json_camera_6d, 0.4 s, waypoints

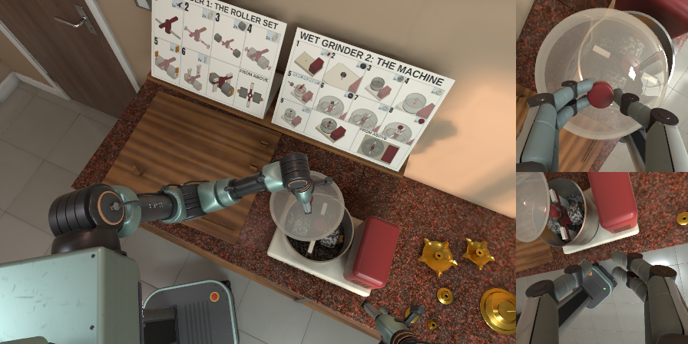R 301 353 848, -5 -6 100, 78 62 8, 25, tips 0 -22 145, 12 20 147, -12 21 147. L 154 81 1017, 26 36 89, 5 92 -39, 23, tips 0 20 145, 12 -19 146, -12 -21 146. Base. Camera 1300, 0 -38 -92
{"right": {"position": [0.301, 0.353, 0.848], "rotation": [0.623, -0.782, -0.015, 0.781, 0.620, 0.077], "gripper": 0.025, "thumb": [0.000, -0.022, 0.145], "index": [0.012, 0.020, 0.147], "middle": [-0.012, 0.021, 0.147]}, "left": {"position": [0.154, 0.081, 1.017], "rotation": [0.963, -0.151, -0.223, 0.055, 0.921, -0.386], "gripper": 0.023, "thumb": [0.000, 0.020, 0.145], "index": [0.012, -0.019, 0.146], "middle": [-0.012, -0.021, 0.146]}, "base": [0.000, 0.000, 0.000]}

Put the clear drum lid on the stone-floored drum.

{"right": {"position": [0.301, 0.353, 0.848], "rotation": [0.623, -0.782, -0.016, 0.781, 0.620, 0.078], "gripper": 0.024, "thumb": [0.000, -0.021, 0.145], "index": [0.012, 0.020, 0.147], "middle": [-0.012, 0.021, 0.147]}, "left": {"position": [0.167, 0.142, 1.022], "rotation": [0.958, 0.010, -0.285, -0.122, 0.918, -0.377], "gripper": 0.008, "thumb": [0.000, -0.003, 0.134], "index": [0.012, -0.001, 0.139], "middle": [-0.012, -0.002, 0.139]}, "base": [0.000, 0.000, 0.000]}
